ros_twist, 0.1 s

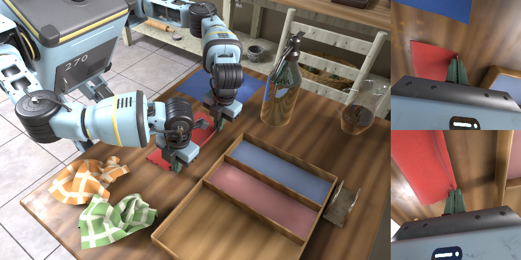R 632 -128 781, -9 -1 -100, 100 0 -9, 1. L 631 86 780, -9 1 -100, 100 0 -9, 2. Base. Camera 991 -496 1446, -43 56 -71, 79 61 0

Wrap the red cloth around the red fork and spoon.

right_twist: {linear: {x: 0.000, y: 0.000, z: 0.000}, angular: {x: 0.00, y: 0.00, z: 0.00}}
right_gripper: {position: 0.000}
left_twist: {linear: {x: 0.000, y: 0.000, z: 0.000}, angular: {x: 0.00, y: 0.00, z: 0.00}}
left_gripper: {position: 0.000}
cmd_vel: {linear: {x: 0.000, y: 0.000}, angular: {z: 0.00}}
